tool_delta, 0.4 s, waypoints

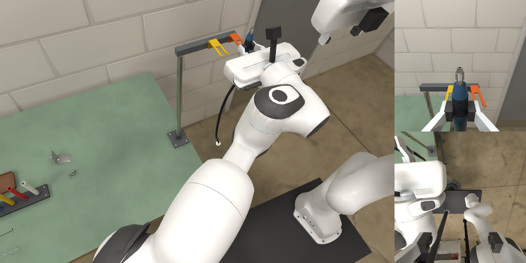R 350 350 486, 0 100 0, 92 0 40, 80. L 170 457 552, -46 1 89, 89 0 46, 18. Camera 1070, 6 85 52, 100 -7 0

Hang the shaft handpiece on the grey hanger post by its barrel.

R500500500 L495545525500501500482
